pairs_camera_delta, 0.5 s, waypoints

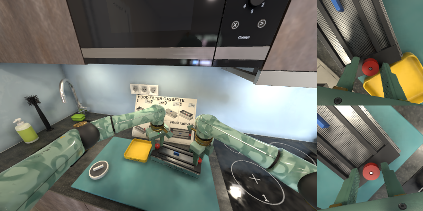R 192 260 510, 2 89 45, 80 -28 53, 38. L -6 221 589, 0 90 44, -89 21 -41, 38. Base. Camera 538, 0 -89 -45

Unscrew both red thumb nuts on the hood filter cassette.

R: position x=+1 y=+1 z=+0 rotation rx=+0.7 ry=+35.4 rz=+17.8 | L: position x=-1 y=+0 z=+0 rotation rx=+0.3 ry=+34.8 rz=+16.9 | base forward=+0 left=+0 turn_left=+0.0
